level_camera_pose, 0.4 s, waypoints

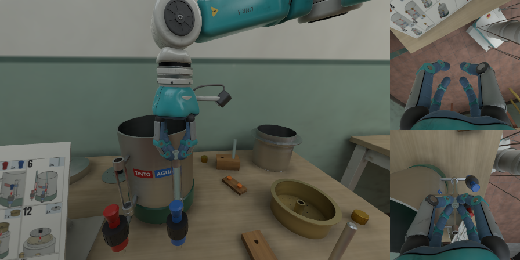R -37 144 258, -3 100 -3, -64 -4 -77, 13, tips 0 -13 122, 13 0 123, 0 14 123, -14 0 123. L -445 64 -34, 1 100 0, 91 -1 42, 30, tips 0 22 123, 22 0 123, 0 -22 123, -22 0 123. Base. Camera 396, 0 35 93, 100 0 0
R491536314497600497436496423013t500500500i500500500m500500500r500500500 L389516242501600500591499542030t500500500i500500500m500500500r500500500 B500500500

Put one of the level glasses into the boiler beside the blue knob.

R491536314497600497436496423024t500494501i505500500m500504500r495500500
